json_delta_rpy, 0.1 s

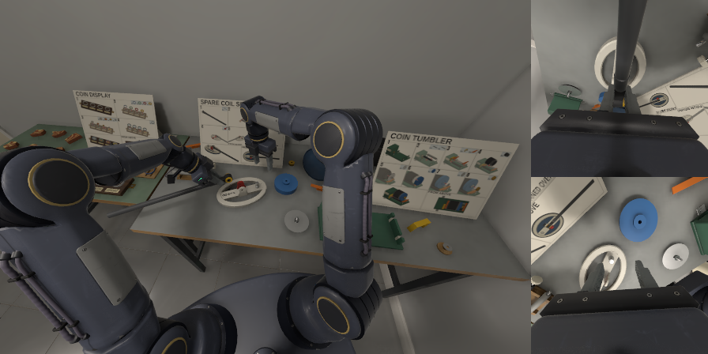R 534 -123 153, -5 -10 -99, -79 -61 10, 56. L 515 56 122, 6 -52 -85, 99 15 -2, 17. Base. Camera 49 -18 649, 64 -15 -76, -23 -97 0

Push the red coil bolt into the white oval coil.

{"right": {"position": {"x": 1.7, "y": -24.4, "z": 2.4}, "rotation": {"roll": 0.5, "pitch": 1.1, "yaw": 8.4}, "grip": 0.40}, "left": {"position": {"x": 2.3, "y": -13.0, "z": -9.0}, "rotation": {"roll": -0.7, "pitch": -0.2, "yaw": -0.6}, "grip": 0.00}}
